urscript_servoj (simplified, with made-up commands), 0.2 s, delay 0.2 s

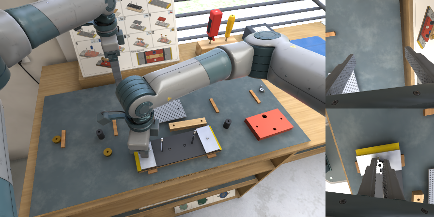R joints 75 3 -92 107 -106 91 32, 436 107 61, 0 0 -100, 95 -31 0, 13. L joints 89 22 -95 70 91 -84 -42, 736 141 135, 0 0 -100, 100 0 0, 105. Torso joints 763. Base. Camera 161 124 632, 59 -16 -79, -26 -96 0
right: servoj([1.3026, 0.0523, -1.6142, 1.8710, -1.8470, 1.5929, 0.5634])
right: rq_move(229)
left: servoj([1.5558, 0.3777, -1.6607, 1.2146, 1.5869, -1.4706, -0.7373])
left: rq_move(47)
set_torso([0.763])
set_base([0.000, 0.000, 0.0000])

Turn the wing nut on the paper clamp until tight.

right: servoj([1.2063, 0.0509, -1.5156, 1.8748, -1.9165, 1.7088, 1.5865])
right: rq_move(163)
set_base([0.000, 0.000, 0.0004])
